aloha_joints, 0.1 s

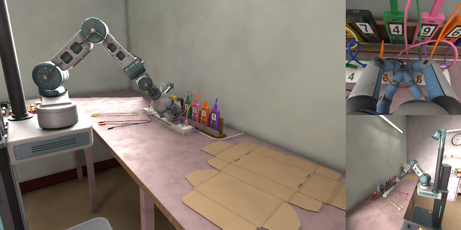R joints -85 111 40 105 -17 -2 112, 601 11 56, 65 0 -76, -52 -73 -44, 11, tips 0 -21 156, 19 0 155, 0 9 152, -9 0 152. Torso joints 578. Base. Camera -42 -921 416, 54 79 -30, 83 -56 1
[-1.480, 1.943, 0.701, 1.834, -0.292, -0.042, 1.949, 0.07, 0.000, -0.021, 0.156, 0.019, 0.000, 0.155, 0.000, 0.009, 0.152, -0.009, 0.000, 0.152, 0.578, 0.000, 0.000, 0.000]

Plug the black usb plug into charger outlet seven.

[-1.477, 1.939, 0.710, 1.831, -0.291, -0.048, 1.948, 0.00, 0.000, -0.005, 0.148, -0.003, 0.000, 0.142, 0.000, -0.005, 0.143, 0.005, 0.000, 0.143, 0.578, 0.000, 0.000, 0.000]
